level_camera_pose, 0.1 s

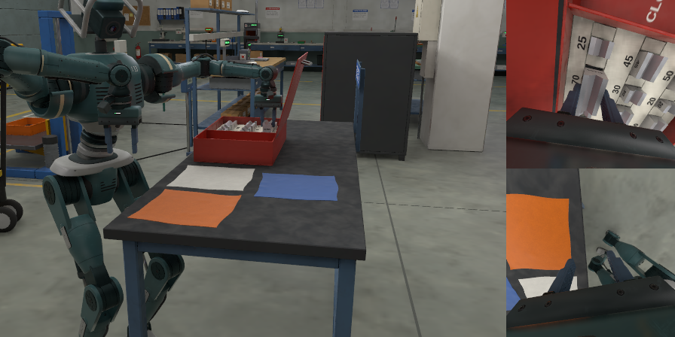R -369 341 1357, 0 100 0, -100 0 0, 59. L 66 398 2027, 1 100 0, -99 1 17, 36. Base. Camera 503, 0 28 96, 100 -1 0
R408585589500600500400500500059 L516599757501600500401501517036 B500500500

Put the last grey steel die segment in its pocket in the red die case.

L516599756501600500401501517000
